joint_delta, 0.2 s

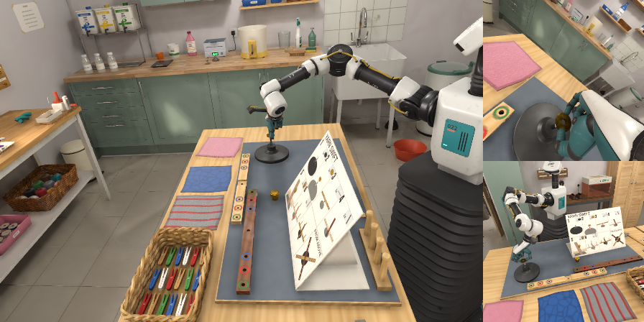R joints -21 117 75 -95 83 -65, 372 -631 109, 3 -2 -100, -50 -86 0, 17, tips 16 25 107, 17 68 107, 6 45 63, -11 43 56, -22 42 51. Torso joints 277. Base. Camera 1073 458 770, -38 -77 -51, -86 49 -10

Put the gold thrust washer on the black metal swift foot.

R490502500504492505485t501516493i503485493m500500500r500500500l501499501 B500500500
